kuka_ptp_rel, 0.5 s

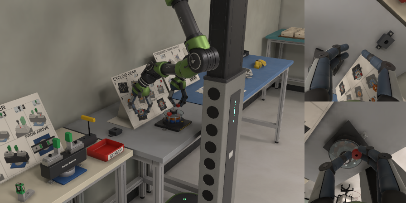R joints -73 -36 114 -18 -41 -153, 164 -31 108, 1 0 -100, -57 -82 0, 15, tips 0 -16 145, 12 15 146, -12 18 146. L joints -19 -44 121 -35 -51 -119, 229 222 132, 1 0 -100, 91 42 1, 30, tips 0 24 145, 12 -24 146, -12 -23 146. Torso joints 842. Base. Camera -832 1705 856, 52 -78 -35, -83 -56 0

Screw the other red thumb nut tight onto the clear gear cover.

R: PTP_REL {A1 1.48, A2 0.35, A3 -0.54, A4 2.13, A5 0.55, A6 -2.36}
R: GRIP(0.5)
L: GRIP(30.2)
